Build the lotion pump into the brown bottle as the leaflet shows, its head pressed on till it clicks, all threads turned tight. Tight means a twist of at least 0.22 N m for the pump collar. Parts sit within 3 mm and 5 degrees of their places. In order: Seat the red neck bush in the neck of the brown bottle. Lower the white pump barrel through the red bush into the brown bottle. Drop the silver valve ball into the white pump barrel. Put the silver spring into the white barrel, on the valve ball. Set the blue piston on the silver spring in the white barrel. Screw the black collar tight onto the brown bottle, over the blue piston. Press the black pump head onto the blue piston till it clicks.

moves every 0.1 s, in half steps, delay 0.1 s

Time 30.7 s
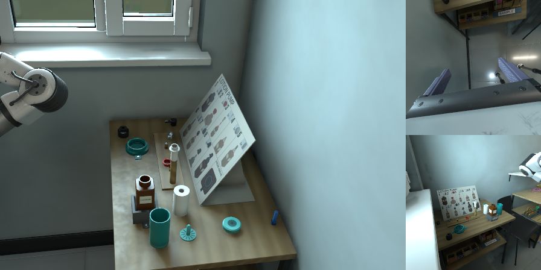C536 R352688513536589529535516408110e418643474

hold
B501501499
B503505496
B507510491
B510515486
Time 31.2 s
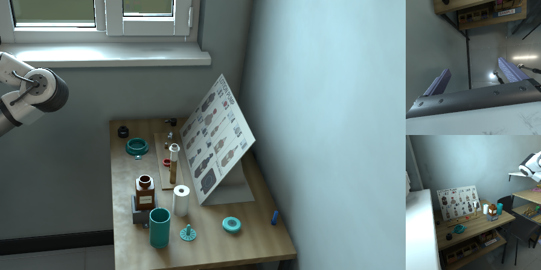C536 R353688514536589528534516407110e419643474

B513520482
B516524478
B520528474
B522531471
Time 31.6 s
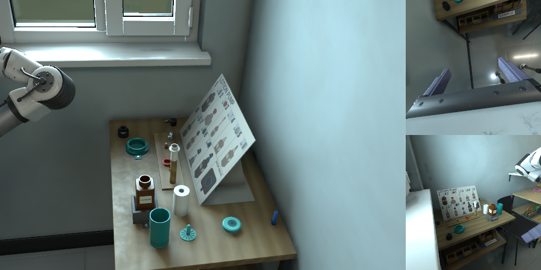C536 R360688523538589526528516405110e423643479

B524534468
B526537466
B528539464
B529540462
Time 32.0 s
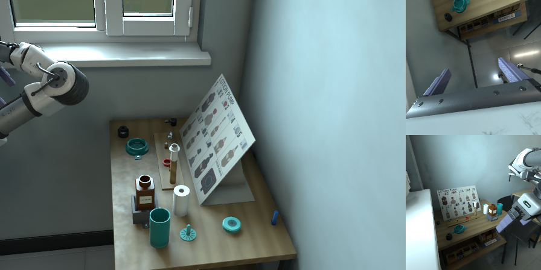C536 R371688534540589522519516403110e429643483

B529541461
B529542461
B529542461
B529541462
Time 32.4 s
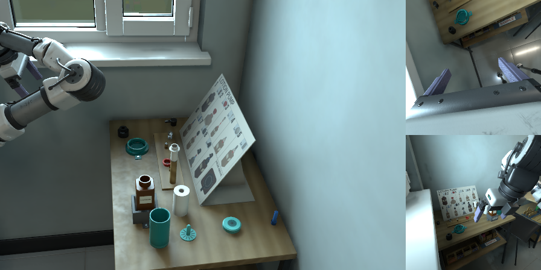C536 R386688547542589517508516402110e438643489

B529539463
B527537465
B525536467
B523533469
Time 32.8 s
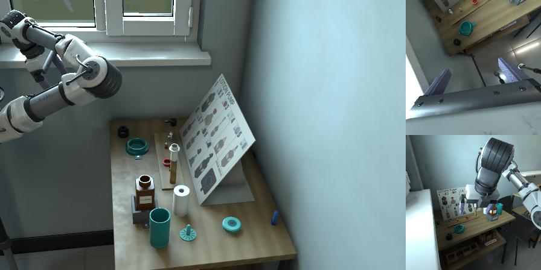C536 R404688558544589512496516401110e449643495

B521530472
B518526476
B515522480
B512517484
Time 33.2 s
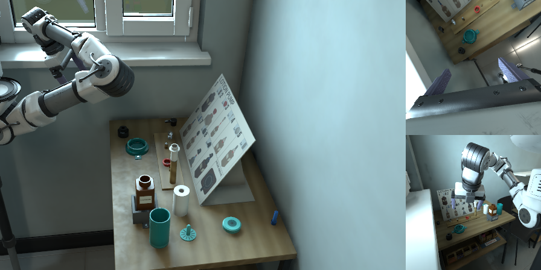C536 R415688564545589509489515402110e454643497

B508512488
B505508493
hold
hold
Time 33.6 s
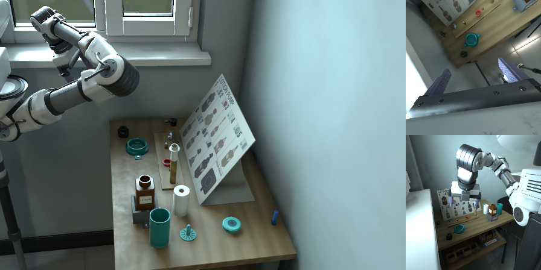C536 R419688566545589508486516402110e458643498

hold
hold
hold
R517514496
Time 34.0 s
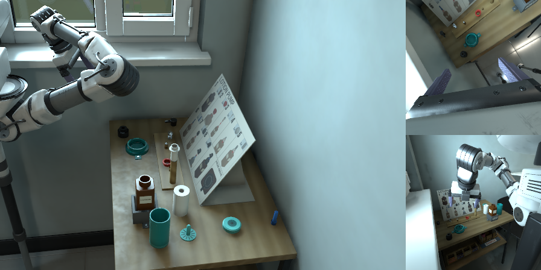C536 R419688566545589508486516402110e458643499

R535528492
R555542488497502500500
R570552484496502501482e512544446
R576558482496504501500e497522427
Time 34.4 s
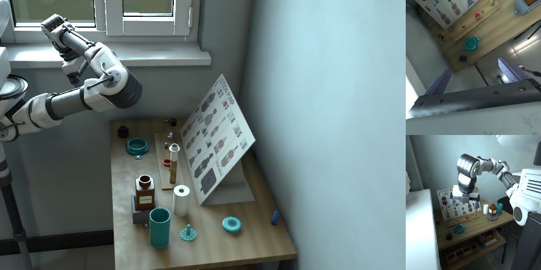C536 R428695564545589506485514402110e460649494

R577558481497504500461e491516430
R580556481496504498500e499530442
R581558483494504499460e503540453
R581558483494504499460e501538458
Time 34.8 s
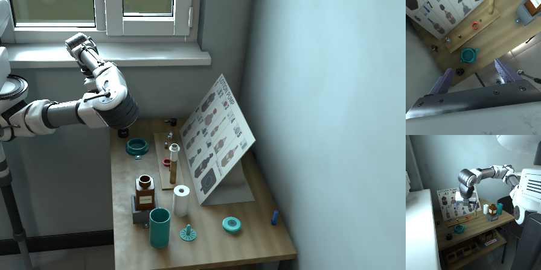C536 R445708560545589501482511402087e460655480

R580558481494504499472e499536464
R580558481494504499500e499534467
R580558481494504499500e498532473
R580558481494504499500e499530477
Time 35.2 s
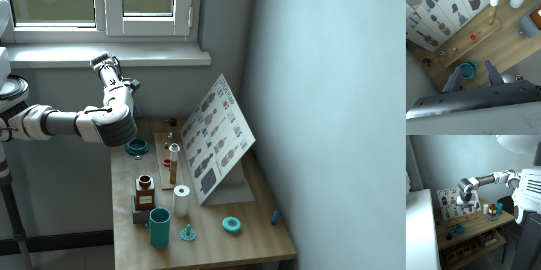C536 R463721556544590496479506402052e460664472

R580558481494504499500e500528484
R577560484e500528487
R575562485496502498500
R573564484496502498500
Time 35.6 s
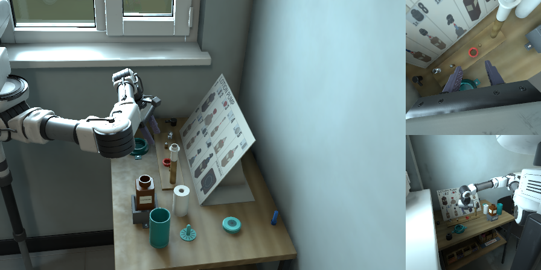C536 R480734552544589492476502403052e460670468

R561562486497502500500
R542550491497502500500
R523536497
R510520500
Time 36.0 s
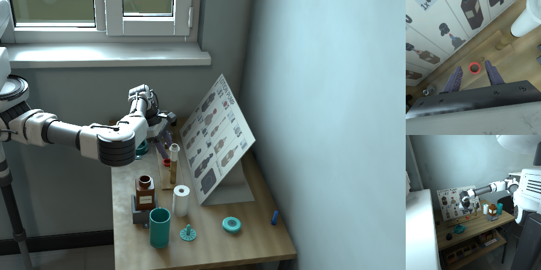C536 R491746550544589488475500403052e461677467

R504508499
R502504499
hold
hold
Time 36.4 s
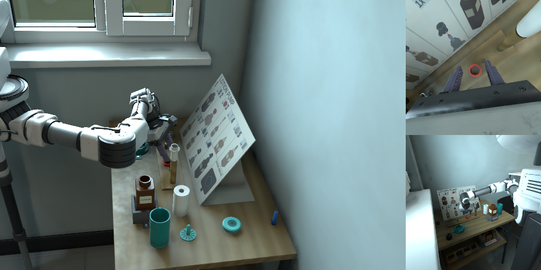C536 R492748550544589488475500403052e462679468

hold
R494518502
R491538505
R494542505
R497532503
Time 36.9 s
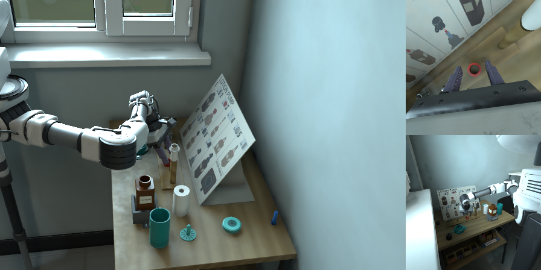C536 R491752550544589488475500403052e462681468

R499516498
R499506498
hold
R500500500500500500478
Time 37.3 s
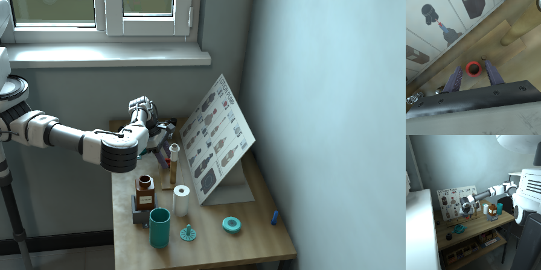C536 R491756551544589488475500403052e462684469

hold
hold
hold
hold
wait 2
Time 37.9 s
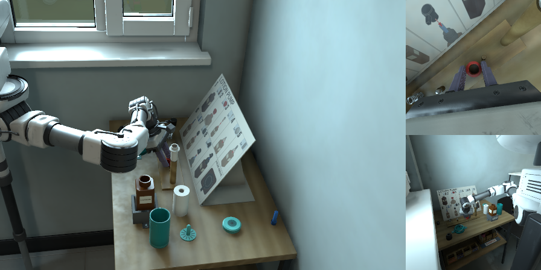C536 R491756550544589488475500403035e462684469

hold
R500478500500500500495e499480498
R500452500
R499426496
R498412491
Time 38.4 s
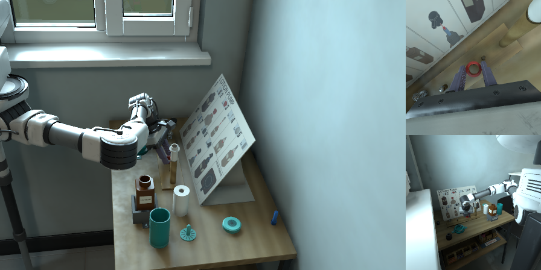C536 R491751550544589489475500403035e462680468

R496404483
R493404472e474446465
R488408460e466446458
R485412450
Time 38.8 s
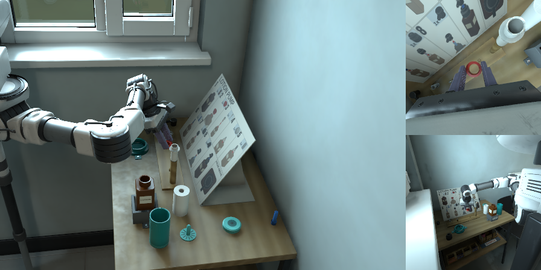C536 R490731547544589489475500403035e458670463

R482420440
R480430431
R478440422
R476446417
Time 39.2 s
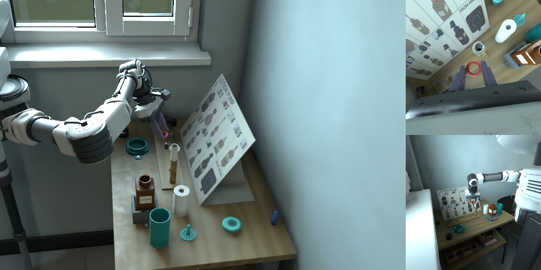C536 R486714534544589489475500403035e448662450

R473458413e423498421
R472468409501500502500e415506425
R471482405
R473496403
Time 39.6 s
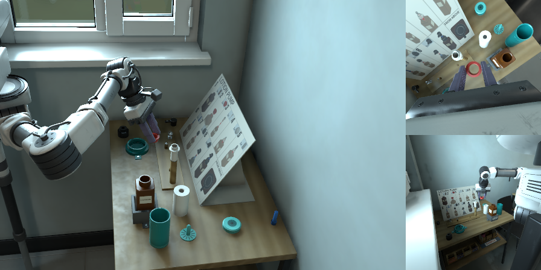C536 R480704515544589489475500403035e431661434

R475518412
R478534425
R485538453e445532470
R492534478
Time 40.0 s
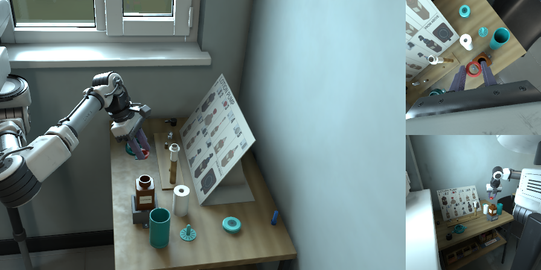C536 R475707496544589489475500403035e412671421

R498522491
R500512497
hold
R500502500
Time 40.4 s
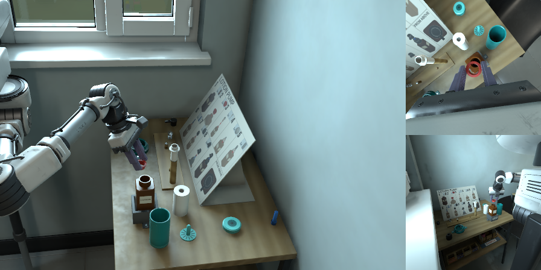C536 R474712492544589489475500403035e408674419

hold
hold
hold
R503504497
R506508498
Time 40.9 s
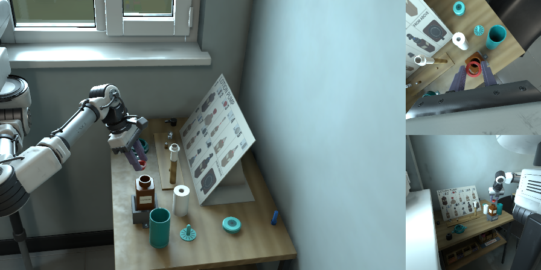C536 R474712492544589489475500403035e408674419

R509512495
R511514494
R511516494
R510518497
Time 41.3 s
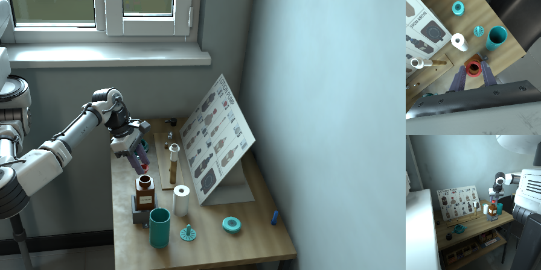C536 R476715491544589489475500403035e408675418

R507518496
R503516497
R502514499
R503512500
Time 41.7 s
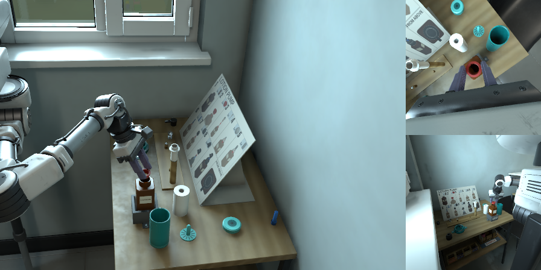C536 R477719491544589489475500403035e408678418

R500512500
R498512501
R500512500
R500512500
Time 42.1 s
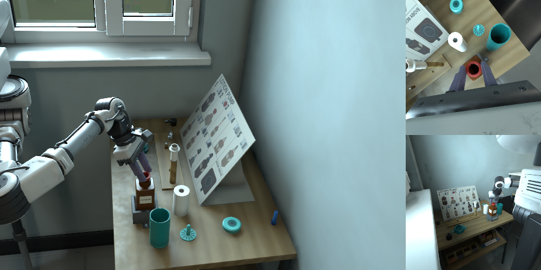C536 R477721491544589489475500403035e408679418

hold
hold
hold
R500502500500500500510
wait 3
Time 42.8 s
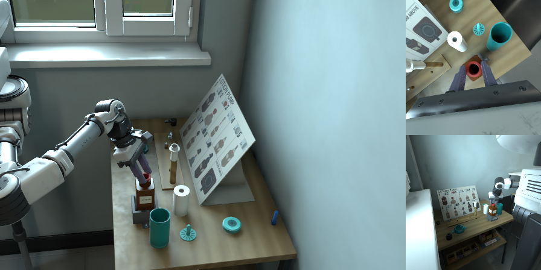C536 R477723491544589489475500403035e408680418

hold
hold
R502496499
R504488499
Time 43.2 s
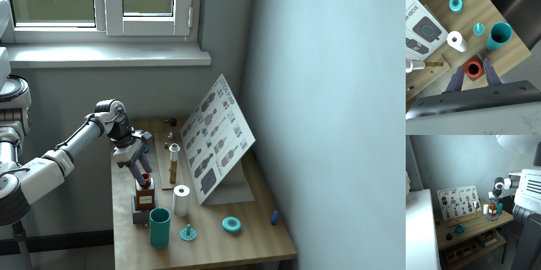C536 R477723491544589489475500403045e408680418

R504486499
R504490499
R504494499
hold
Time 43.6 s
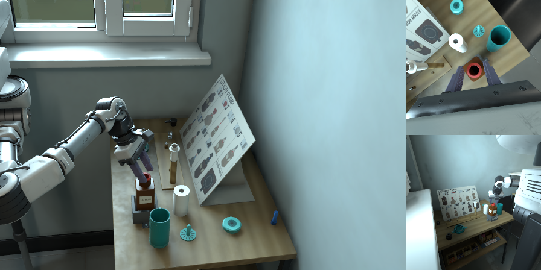C536 R478720490544589489475500403045e409679418

hold
R500500500500500500477
hold
hold
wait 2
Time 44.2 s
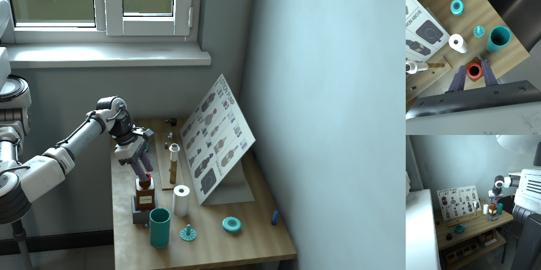C536 R478720490544589489475500403029e409679418

hold
hold
R500504500
R500510500
R500514500
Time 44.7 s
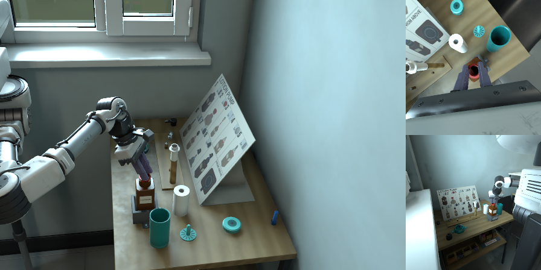C536 R478721490544589489475500403022e409679418

R500514500
R500512500
R500510500
hold
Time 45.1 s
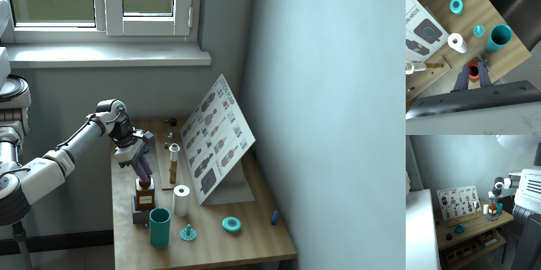C536 R478722490544589489475500403022e409680418

hold
R501490502e501486502
R504468507500498503509
R517450530500492503500
R529444554500486503518
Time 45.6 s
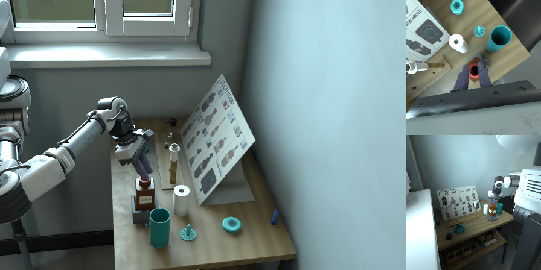C536 R479720491544589489476500403022e409678419

R540454571499482506500
R546466581499478506500
R545476587502478506500e580478553
R545484587502478506500e575482557
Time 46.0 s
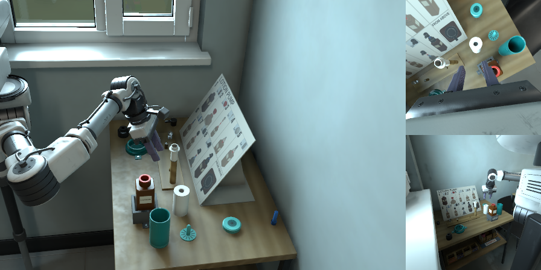C536 R488709508541591495491499400040e430670430

R546496584501478504500e570492557
R542508577500482503500e562500553
R529516554500488500500e540504537
R516522529502494499500
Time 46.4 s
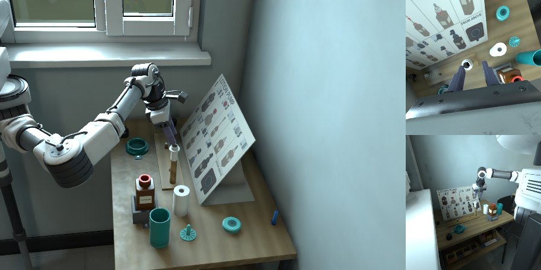C536 R497709525538593501505499400040e443669442

R507516512502496499500
R503508503
R501504502
hold
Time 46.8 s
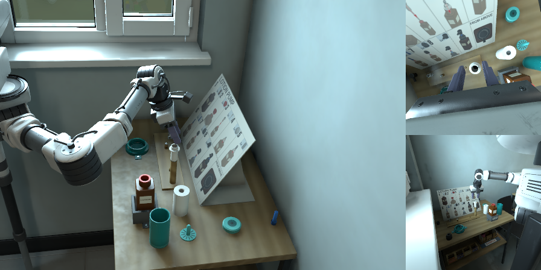C536 R498712528538592503508500400040e444670442

hold
hold
R497514500
R493528501500500503500
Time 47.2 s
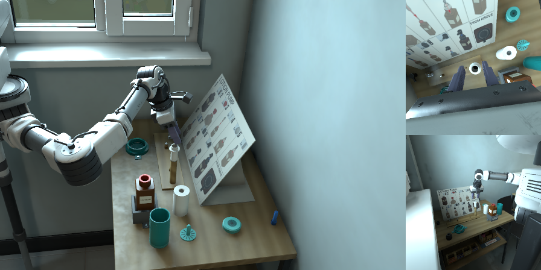C536 R498712528538592503508500400040e444671442

R493532501
R496528501
R499524498
R500522500
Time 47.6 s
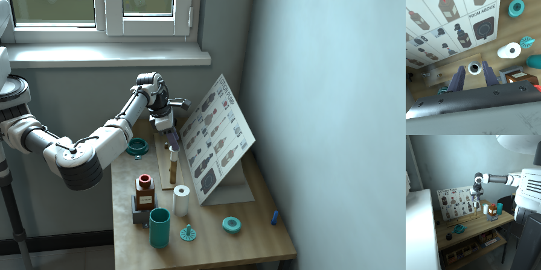C536 R497718528537593503508500400040e444674442

hold
hold
R500500500
R500500500500500500478
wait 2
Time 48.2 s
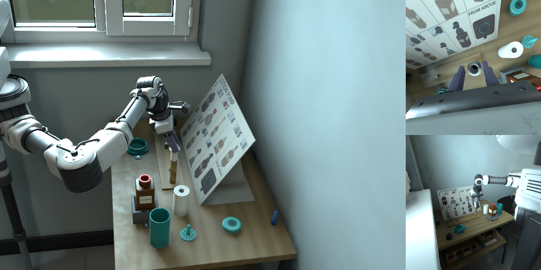C536 R497721528537593503508500400040e444676442

hold
hold
hold
hold
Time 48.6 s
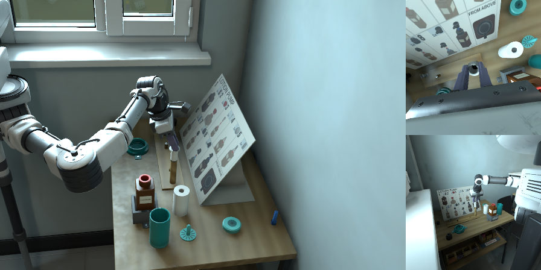C536 R497721528537593503508500400022e444675442

R499500498500500500495
hold
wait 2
R502476499
R502450499e497470503
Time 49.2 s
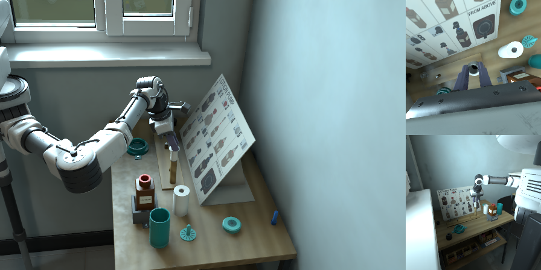C536 R497721528537593503508500400022e444676442

R500428500e497460505
R501416502e498456510
R501410502e499454514
R499412496e495458509
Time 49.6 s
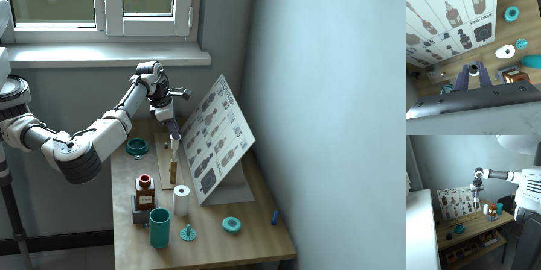C536 R497706528537593503508500400022e443668443

R485418476500502500500e480466491
R469426453500504500500e462474472
R457438435500504500500e446484456
R448454421500504500500e436498447
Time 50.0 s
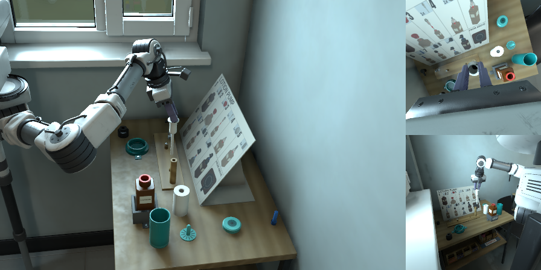C536 R494688523537593502506500400022e439660441

R443466415500506500500e428506443
R442474413e409494443
R442486413498504501500e398492444
R446498418498504501500e408510451
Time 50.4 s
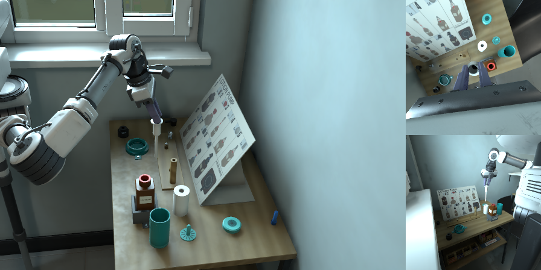C536 R482680505538593501503500400022e422660429

R462510444501504502500e438524465
R479520468
R490518485
R496510493
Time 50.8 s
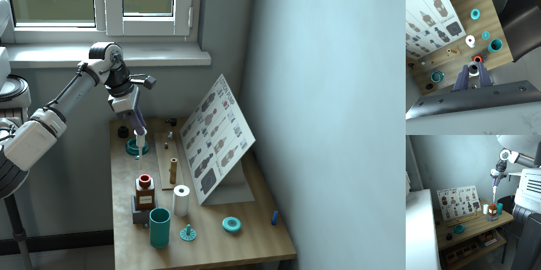C536 R473682492537593501501501400022e407664420

hold
R499502498
hold
hold
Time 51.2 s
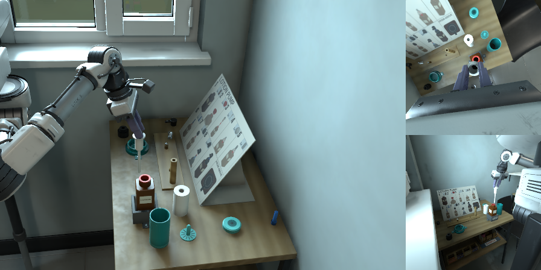C536 R473683491537593501501500400022e407665420

hold
R503502500
R506504501
R510506500
R511506501
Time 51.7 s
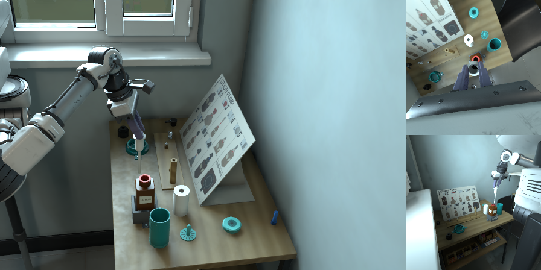C536 R473683491537593501501500400022e407665420

R511506501
R510508500
R506508498
R503508500
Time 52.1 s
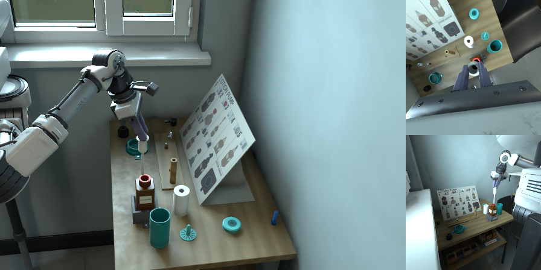C536 R476685491537593501501500400022e409666420

R501506502
R500512500
R500538500e493514495
R500566500e490528490
